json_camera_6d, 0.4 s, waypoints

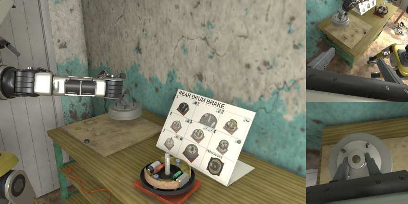R -155 2 1521, 42 58 70, 76 20 -62, 41. L -721 -225 1396, 75 66 2, -33 40 -85, 110. Base. Camera 631, -2 -94 -34
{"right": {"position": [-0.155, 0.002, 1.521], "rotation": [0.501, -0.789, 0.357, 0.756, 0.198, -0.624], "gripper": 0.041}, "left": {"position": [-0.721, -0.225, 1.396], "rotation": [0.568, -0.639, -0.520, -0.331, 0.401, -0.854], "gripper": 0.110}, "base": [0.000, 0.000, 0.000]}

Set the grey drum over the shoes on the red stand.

{"right": {"position": [-0.157, -0.013, 1.514], "rotation": [0.498, -0.802, 0.330, 0.748, 0.205, -0.632], "gripper": 0.031}, "left": {"position": [-0.723, -0.224, 1.394], "rotation": [0.566, -0.639, -0.521, -0.330, 0.403, -0.853], "gripper": 0.110}, "base": [0.000, 0.000, 0.000]}
